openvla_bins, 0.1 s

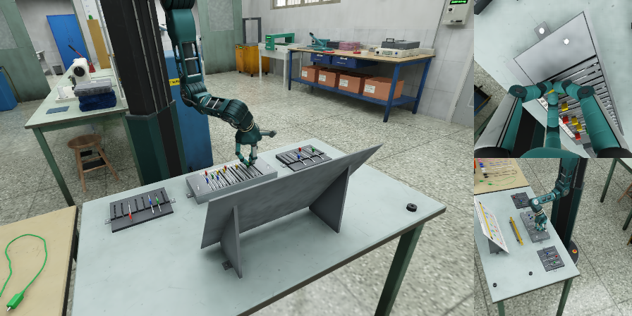R 47 13 1015, 4 86 51, -57 44 -69, 2, tips 0 -10 152, 8 4 151, -8 5 152. Base. Camera 1375, -6 -88 -48

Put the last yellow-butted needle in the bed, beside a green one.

128 128 128 128 128 128 0 128 128 128 129 128 129 128 128 129 128 128 128
